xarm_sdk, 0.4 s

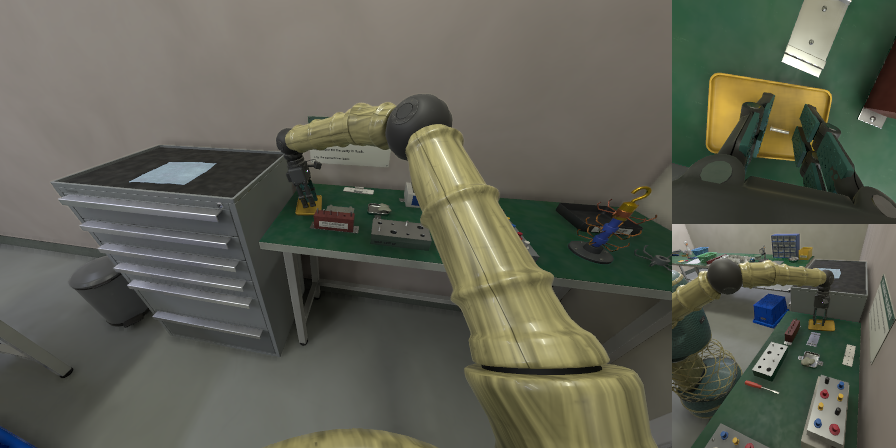R 927 -78 35, -8 -23 -97, -96 30 1, 34. Base. Camera 137 -19 466, 80 -17 -57, -21 -98 0
arm.set_servo_cartesian([926.7, -77.9, 35.1, 179.6, -14.1, -107.1])
arm.set_gripper_position(261)
base.move(0.0, 0.0, 0.0)

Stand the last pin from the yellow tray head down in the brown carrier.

arm.set_servo_cartesian([915.8, -67.6, 47.5, 179.7, -10.6, -135.2])
arm.set_gripper_position(201)
